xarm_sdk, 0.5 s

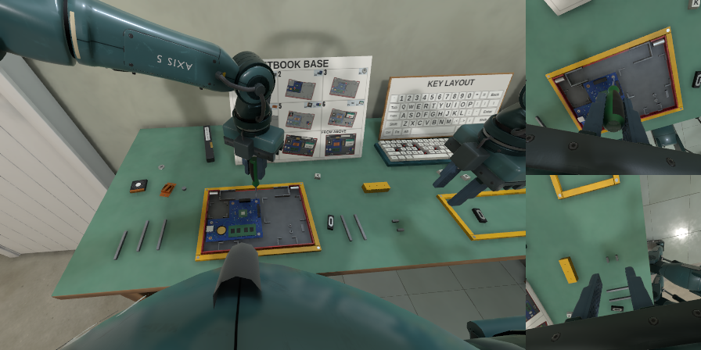R 325 -393 975, 0 0 -100, -100 0 0, 34. L 431 -16 954, 1 0 -100, -55 -83 0, 22. Base. Head -5 48. Camera 108 -7 1298, 67 -6 -74, -9 -100 0
right.set_servo_cartesian([324.5, -392.9, 975.0, -179.8, 0.0, -89.8])
right.set_gripper_position(264)
left.set_servo_cartesian([431.3, -16.0, 954.2, -179.9, -0.5, -33.6])
left.set_gripper_position(172)
base.move(0.0, 0.0, 0.0)
head.move(-4.9, 47.9)

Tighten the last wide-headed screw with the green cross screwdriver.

right.set_servo_cartesian([324.7, -393.0, 975.0, -179.8, 0.0, -89.8])
left.set_servo_cartesian([432.0, -14.1, 952.1, -179.7, -0.4, -77.6])
left.set_gripper_position(0)
base.move(-0.1, 0.0, 0.0)
